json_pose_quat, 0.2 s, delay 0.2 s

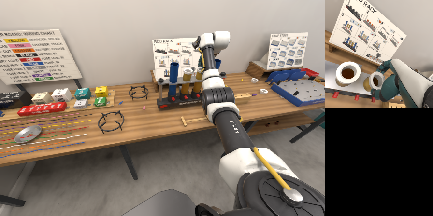R 601 -601 294, 2 0 -100, 86 -51 2, 48, tips 16 16 124, 25 78 125, 6 78 125, -10 43 56, -22 42 51. Base. Head -28 42. Camera 81 -41 649, 63 -35 -69, -47 -88 2
{"arm": {"position": [0.601, -0.601, 0.294], "rotation": [0.006, 0.868, 0.496, 0.006], "gripper": 0.048, "thumb": [0.016, 0.016, 0.124], "index": [0.025, 0.078, 0.125], "middle": [0.006, 0.078, 0.125], "ring": [-0.010, 0.043, 0.056], "little": [-0.022, 0.042, 0.051]}, "base": [0.000, 0.000, 0.000], "head": [-0.487, 0.733]}

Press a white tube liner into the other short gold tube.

{"arm": {"position": [0.603, -0.601, 0.292], "rotation": [0.001, 0.868, 0.496, 0.003], "gripper": 0.033, "thumb": [0.018, 0.053, 0.113], "index": [0.022, 0.058, 0.121], "middle": [0.006, 0.060, 0.120], "ring": [-0.011, 0.043, 0.056]}, "base": [0.000, 0.000, -0.001]}
